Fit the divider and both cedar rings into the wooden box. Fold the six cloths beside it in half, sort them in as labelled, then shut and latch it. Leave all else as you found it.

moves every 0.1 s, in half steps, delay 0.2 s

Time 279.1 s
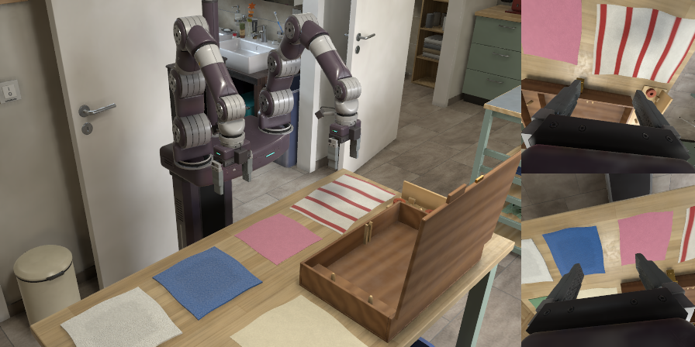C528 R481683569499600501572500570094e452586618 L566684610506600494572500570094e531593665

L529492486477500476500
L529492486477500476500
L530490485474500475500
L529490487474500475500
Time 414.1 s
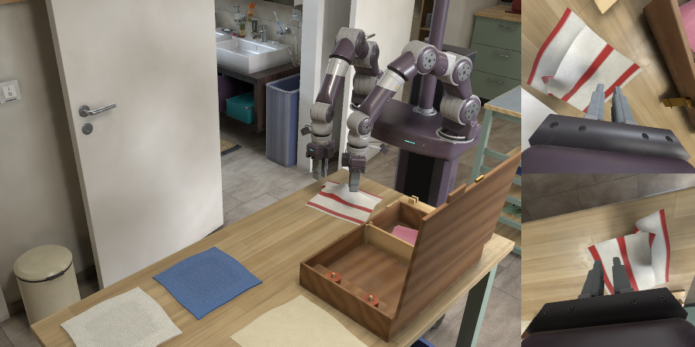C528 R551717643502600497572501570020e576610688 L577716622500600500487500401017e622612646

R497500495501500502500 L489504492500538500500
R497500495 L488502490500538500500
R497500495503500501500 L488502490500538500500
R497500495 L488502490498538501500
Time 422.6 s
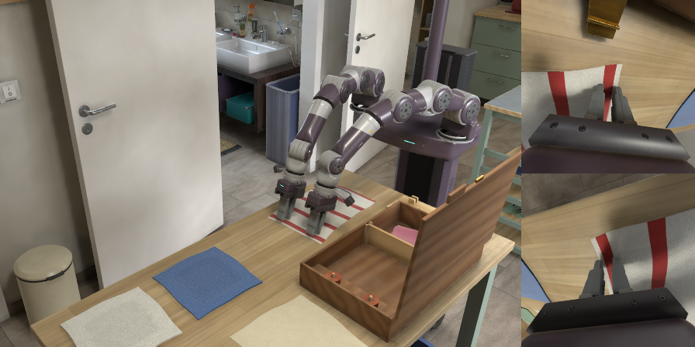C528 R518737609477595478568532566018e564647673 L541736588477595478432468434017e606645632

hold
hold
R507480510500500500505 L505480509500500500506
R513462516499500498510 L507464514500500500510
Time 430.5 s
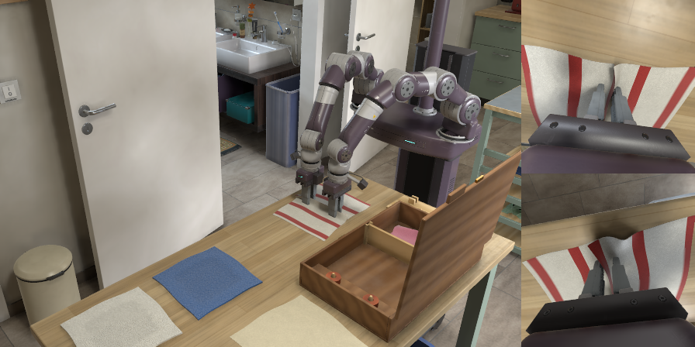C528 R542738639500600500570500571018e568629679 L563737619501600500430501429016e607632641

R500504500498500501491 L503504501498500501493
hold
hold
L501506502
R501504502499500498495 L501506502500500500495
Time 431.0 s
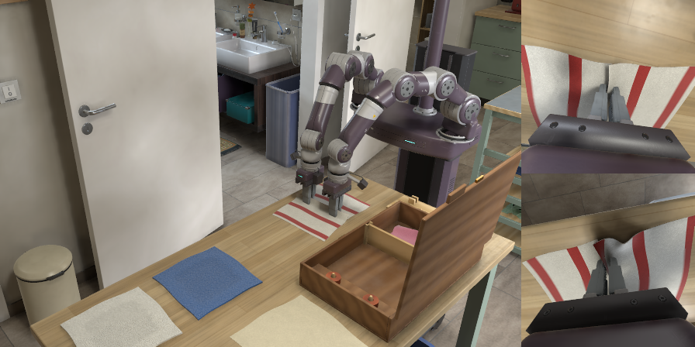C528 R542738639500600500570500571010e568629679 L563737619500600499430500428010e608631641

R501504502499500498495 L503504501500500500495
L503504501
hold
R502504504
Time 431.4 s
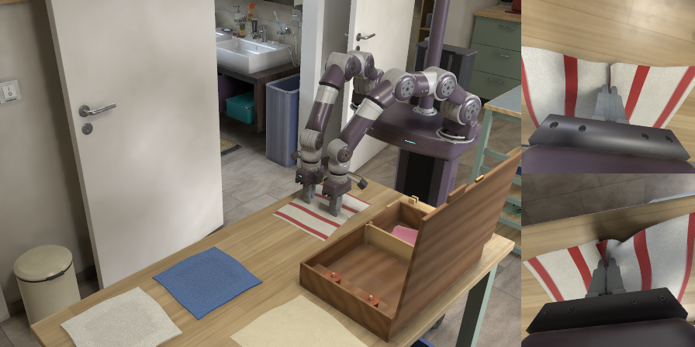C528 R542738639500600500570500571006e567629679 L563737619500600499430500428002e608631641

hold
R502504504500500500490
hold
R501506502
hold
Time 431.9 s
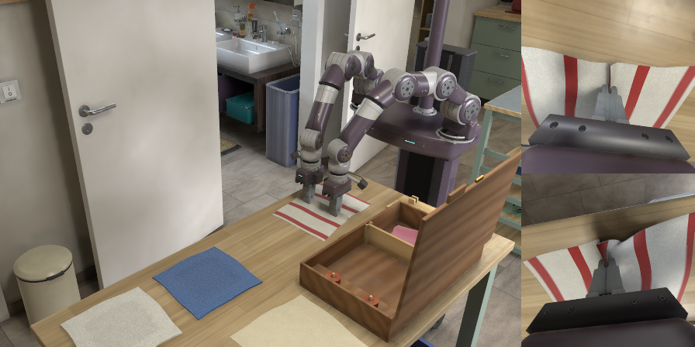C528 R542738639500600500570500571004e568628679 L563737619500600499430500428002e608631641

L503506501
hold
R501504502
L503504501
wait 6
L503506501
hold
L503504501
hold
hold
hold
hold
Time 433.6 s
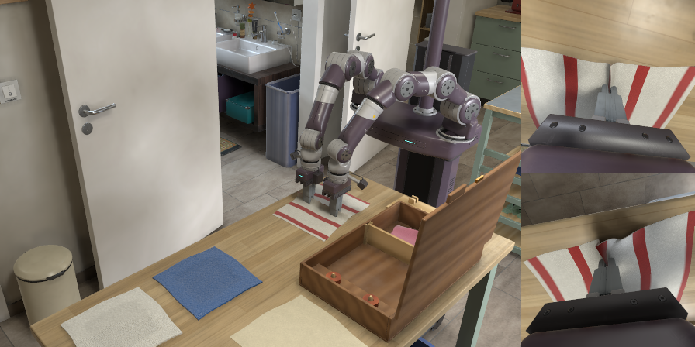C528 R542738639500600500570500571004e568628679 L563737619500600499430500428002e608631641

hold
hold
L503506501
hold
L503504501
hold
hold
hold
hold
hold
hold
L503506501
hold
L503504501
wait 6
L503506501
hold
L503504501
R501506502
hold
hold
hold
R502492504 L503494501
R502480504 L503482501503502501500
R500472504500498500500 L500472500
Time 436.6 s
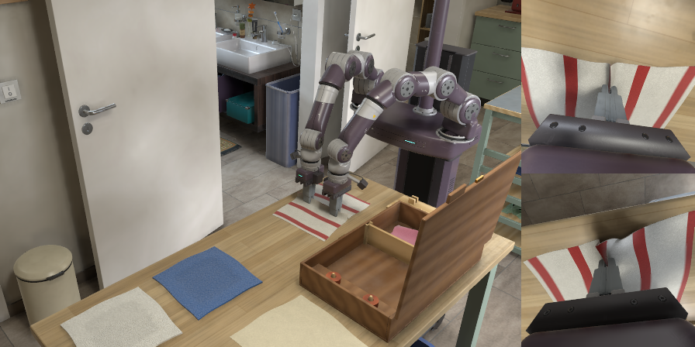C528 R542737639500600500570500571002e568628679 L563737619500600500430500428002e608631641

R502466504 L500466500
R501458502 L503458501498500501500
R500450500497500504500 L502452499496500502500
R501448502 L500448500496500502500
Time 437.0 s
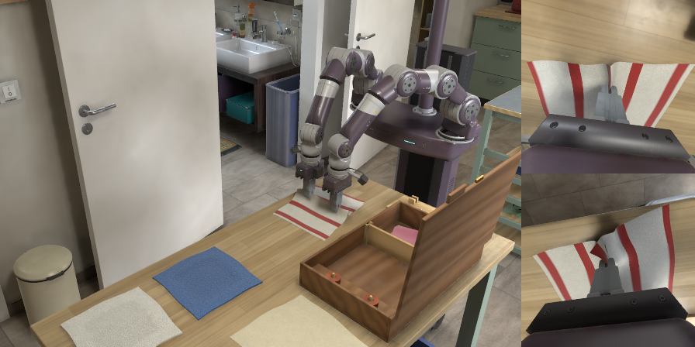C528 R542730639500600499570500572002e569623681 L563731619499600500430500429002e610626641

R501448502497500504500 L503448501497500504500
R500448500497500504500 L502448499497500504500
R500446500496500504500 L502446499495500503500
R500442500495500507500 L499442498494500505500
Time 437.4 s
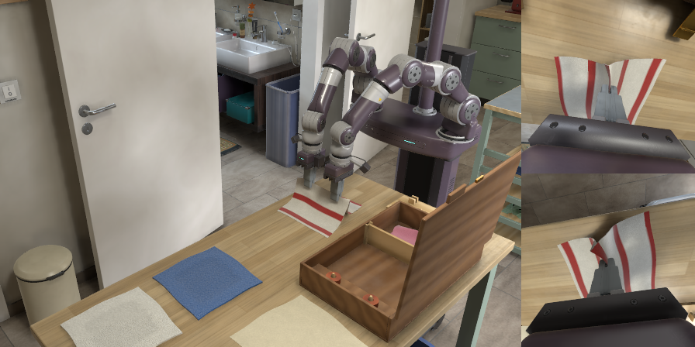C528 R542720639497600497570504572002e572615685 L563720618497600498430496429002e614619643

R497438499493502508500 L496438497491500509500
R497436499491502509500 L498436496491500509500
R497436499489500510500 L498436496489502510500
R499436498490500512500 L498436496489502510500
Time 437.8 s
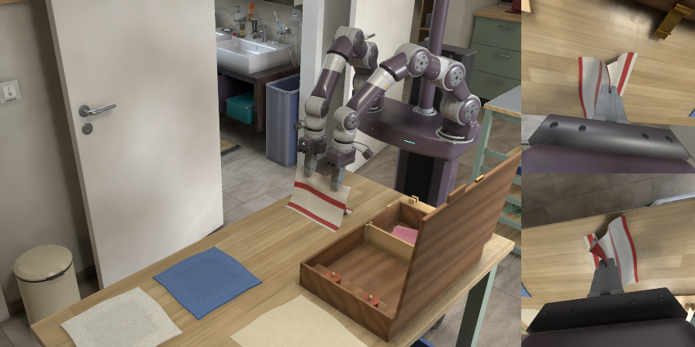C528 R541707638492599491570512570002e575607691 L562707618491599492430488429002e619610647

R496436497490502512500 L497436495489500510500
R495438494490502512500 L494438492488500511500
R491442491487500513500 L491440491486502512500
R488442490485502514500 L487442488487502513500
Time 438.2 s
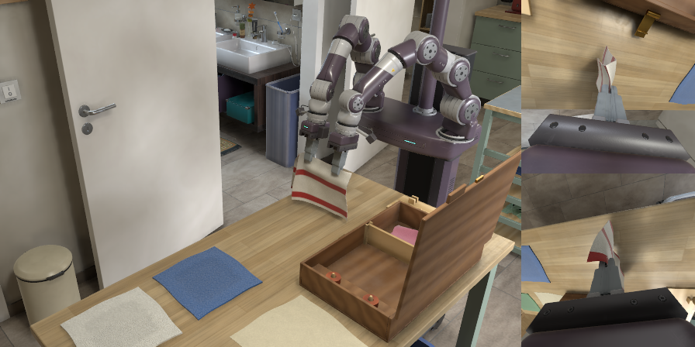C528 R540694637484597484569523569002e580600697 L561694616483597484431477431002e625603650

R488442490485502514500 L489442488487502513500
R491442491488502515500 L490442489485500514500
R492444493488502515500 L490444489485500514500
R496464496491502509500 L495464494491502509500
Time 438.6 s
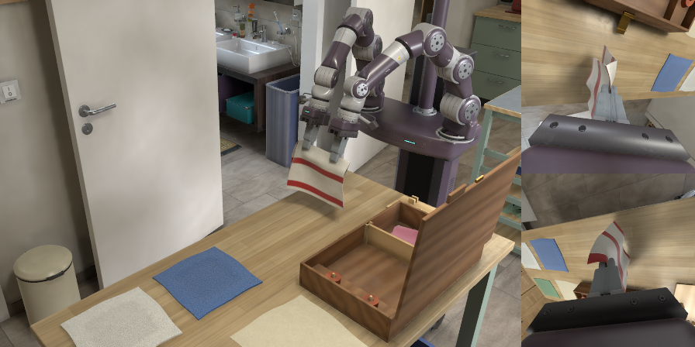C528 R538682635474593474566537565002e584595703 L558682614473593475433463435002e631598654

hold
L500498500
hold
R501498502
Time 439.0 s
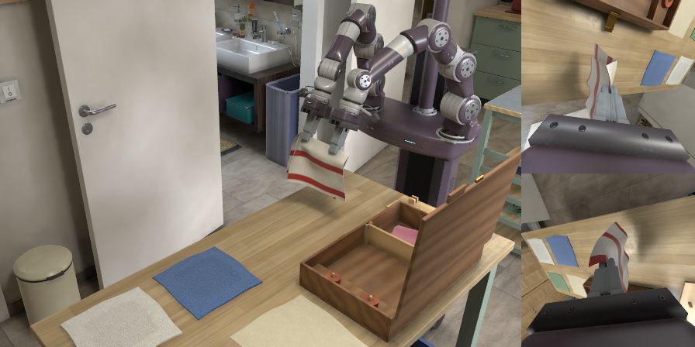C528 R537678634470591471565542563002e586593705 L557678613469591472434458437002e632596655

hold
hold
hold
hold
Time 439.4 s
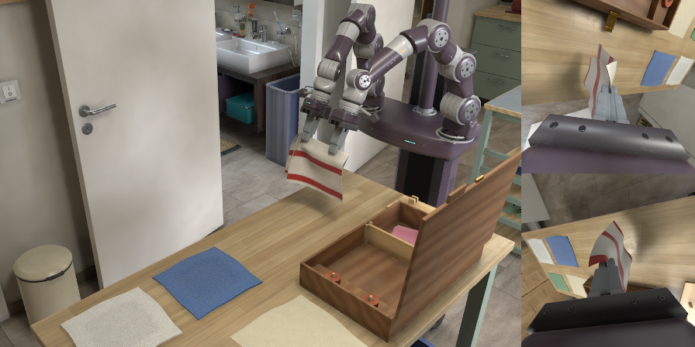C528 R537678634470591471565542563002e586593705 L557678613470591472434458437002e632596655

hold
hold
hold
hold
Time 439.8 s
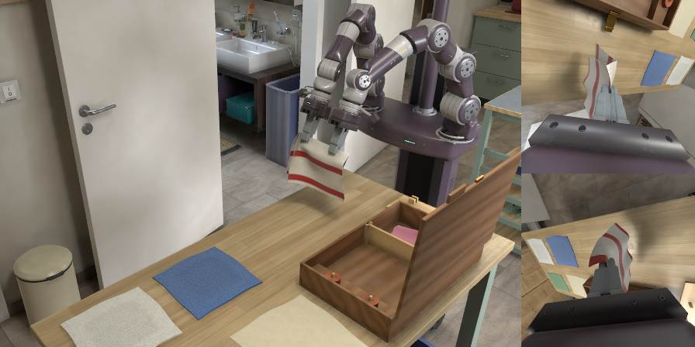C528 R537678634470591471566542563002e586593705 L557678613470591472434458437002e632596655

hold
hold
hold
hold
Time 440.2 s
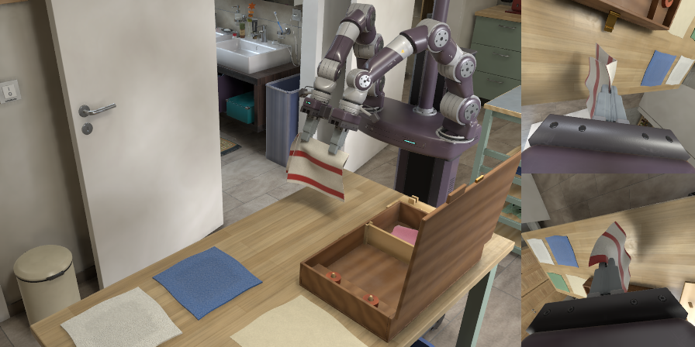C528 R537678634470591471565542563002e586593705 L557678613470591472434458437002e632596655

hold
hold
hold
hold
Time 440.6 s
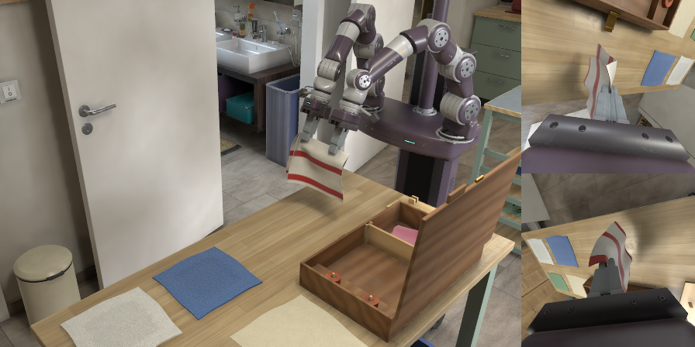C528 R537678634470591471566542563002e586593705 L557678613470591472434458437002e632596655

hold
hold
hold
hold
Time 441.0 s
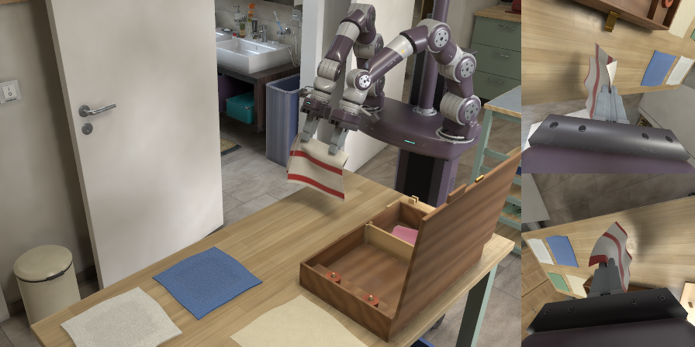C528 R537678634470591471566542563002e586593705 L557678613470591472434458437002e632596655

hold
hold
hold
hold
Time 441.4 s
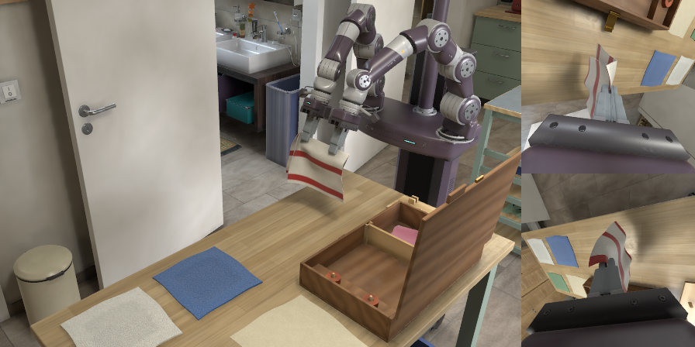C528 R537678634470591471566542563002e586593705 L557678613470591472434458437002e632596655

hold
hold
B500501500
B500506500
B501516500
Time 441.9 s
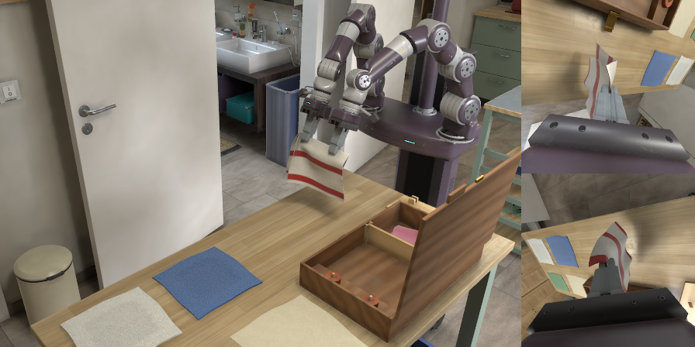C528 R537678634470591471566542563002e586593705 L557678613470591472434458437002e633596654

B501528500
B502539500
B502548500
B503556500
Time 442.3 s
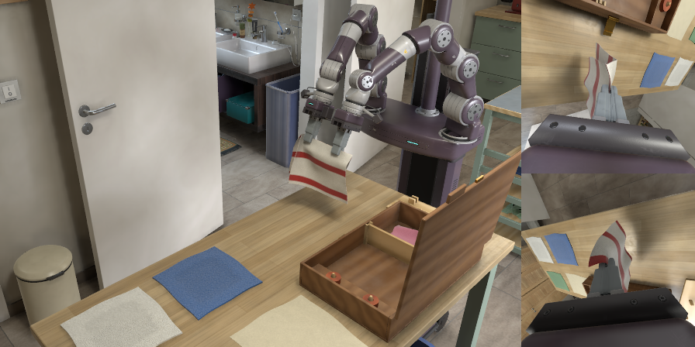C528 R542678629471591470566542563002e593593697 L562678608470591471434459437002e640596647

B503562500
B503566499
B503568499
B503569500
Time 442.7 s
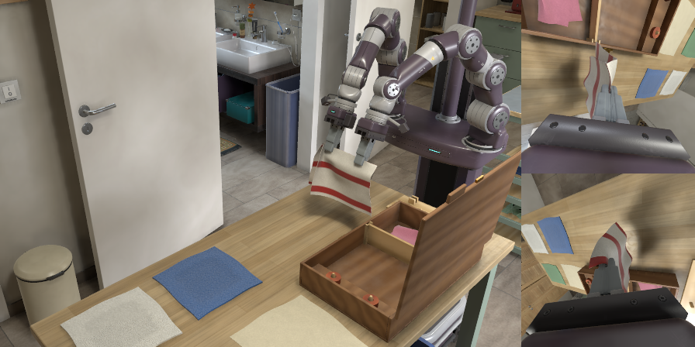C528 R558678610470591471566542563002e610593678 L579678589470591472434458437002e656596628

B503567500
B503564500
B503558500
B503551500
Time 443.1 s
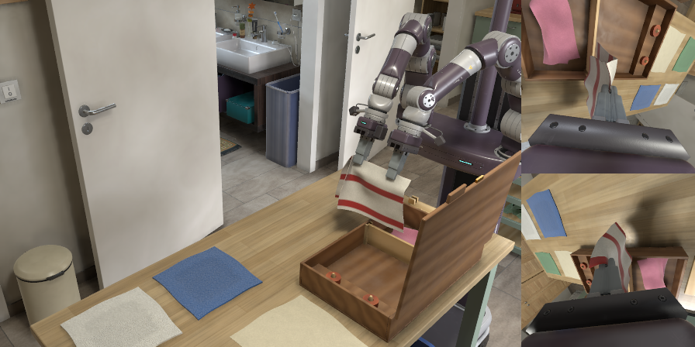C528 R578678588470591471566542563002e629593657 L598678567469591472434458437002e675596607

B502542500
B502532500
B501521500
B501510500
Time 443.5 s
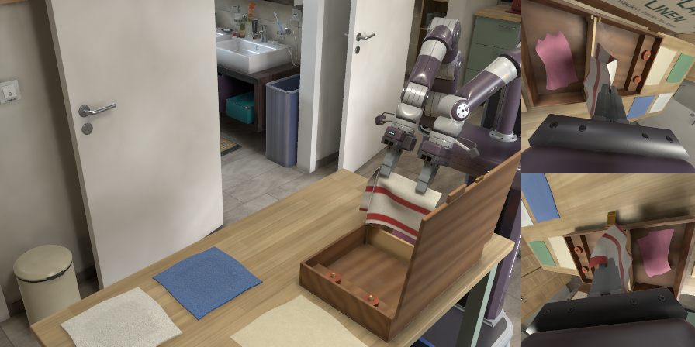C528 R592678573470591471566542563002e641593643 L612678551469591472434459437002e688596593

hold
hold
hold
hold
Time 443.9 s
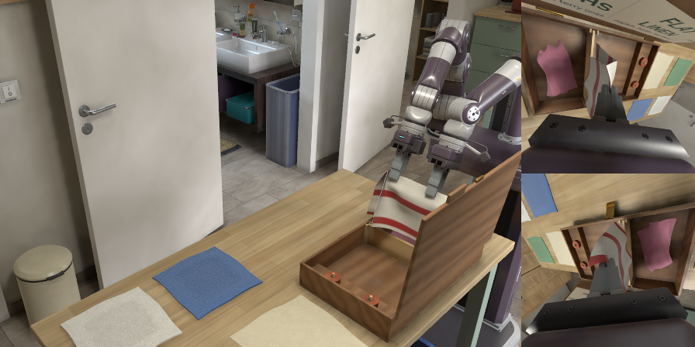C528 R594678570470591471566542563002e642593641 L614678549469591472434458437002e689596591

hold
hold
hold
hold
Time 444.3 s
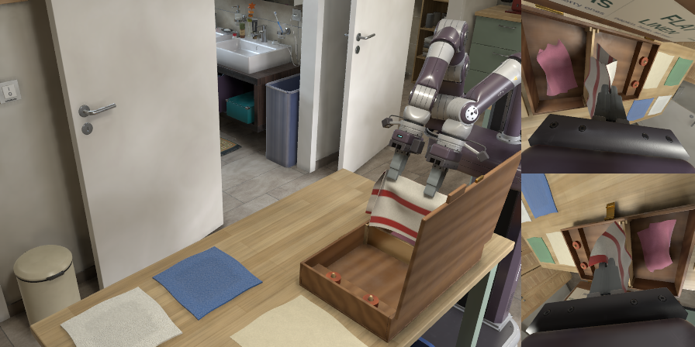C528 R594678570470591471566542563002e642593641 L614678549469591472434458437002e689596591

hold
hold
hold
hold
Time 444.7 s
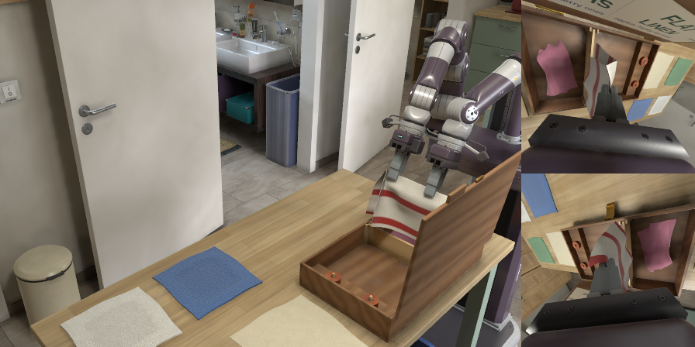C528 R594678570470591471566542563002e642593641 L614678549470591472434458437002e689596591

hold
hold
hold
hold
